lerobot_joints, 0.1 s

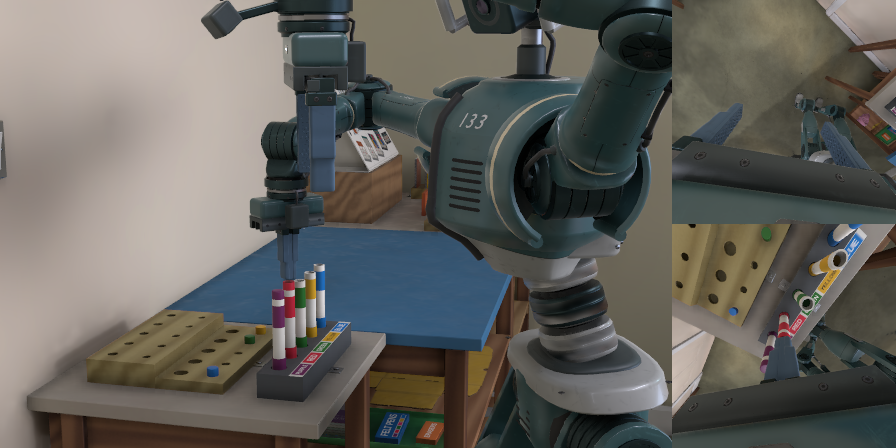R joints 108 71 -112 131 -89 82 -54, 335 -272 177, 0 0 -100, -92 -39 0, 0. L joints -3 124 22 98 127 -101 19, 358 402 436, 0 0 -100, 0 -100 0, 110. Torso joints 426. Base. Camera 451 1312 563, -12 -97 -19, -99 12 -1
{"right_j1.pos": 107.6, "right_j2.pos": 71.2, "right_j3.pos": -111.8, "right_j4.pos": 131.2, "right_j5.pos": -88.9, "right_j6.pos": 82.4, "right_j7.pos": -54.0, "right_grip.pos": 0, "left_j1.pos": -2.7, "left_j2.pos": 123.9, "left_j3.pos": 22.4, "left_j4.pos": 97.6, "left_j5.pos": 126.8, "left_j6.pos": -101.4, "left_j7.pos": 19.1, "left_grip.pos": 100, "t1.pos": 426.5, "forward.pos": 0.0, "left.pos": 0.0, "turn_left.pos": 0.0}

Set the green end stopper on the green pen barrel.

{"right_j1.pos": 108.0, "right_j2.pos": 73.0, "right_j3.pos": -111.6, "right_j4.pos": 129.9, "right_j5.pos": -88.5, "right_j6.pos": 83.3, "right_j7.pos": -57.0, "right_grip.pos": 30, "left_j1.pos": -2.7, "left_j2.pos": 123.9, "left_j3.pos": 22.4, "left_j4.pos": 97.7, "left_j5.pos": 126.8, "left_j6.pos": -101.3, "left_j7.pos": 19.2, "left_grip.pos": 100, "t1.pos": 426.6, "forward.pos": -0.1, "left.pos": -0.1, "turn_left.pos": 0.0}
